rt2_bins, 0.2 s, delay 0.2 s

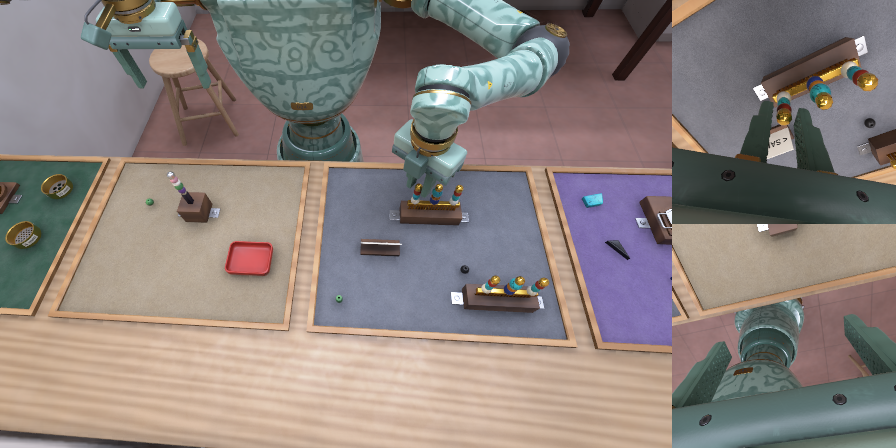R 373 -175 258, 0 0 -100, 0 -100 0, 110. L 487 275 113, -1 1 -100, 63 78 0, 22. Base. Camera 881 167 657, -49 -7 -87, -6 100 -5

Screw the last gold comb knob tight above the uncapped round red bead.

0 128 128 128 128 128 128 0 128 128 128 128 127 212 204 128 128 128
